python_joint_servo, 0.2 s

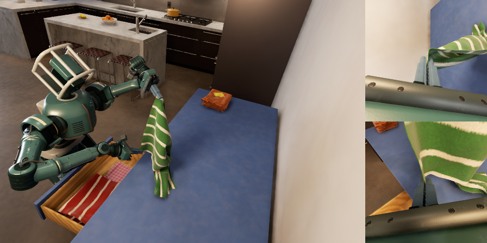R joints 105 49 -107 123 -129 23 46, 484 -23 960, 53 73 -43, 83 -56 7, 2. L joints 114 24 -60 84 -108 81 -55, 553 39 1273, 78 -41 -47, -42 21 -88, 2. Torso joints 273. Base. Camera 930 -751 1761, -25 78 -57, 93 37 10
right.servo_j([1.832, 0.853, -1.865, 2.139, -2.257, 0.402, 0.798])
right.gripper.move(0.002)
left.servo_j([1.981, 0.414, -1.039, 1.467, -1.888, 1.405, -0.954])
left.gripper.move(0.002)
torso.move(0.273)
base.move(0.000, 0.000, 0.000)

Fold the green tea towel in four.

right.servo_j([1.980, 0.863, -1.956, 2.140, -2.152, 0.404, 0.711])
right.gripper.move(0.001)
left.servo_j([1.999, 0.419, -1.025, 1.445, -1.874, 1.412, -0.968])
left.gripper.move(0.004)
torso.move(0.269)
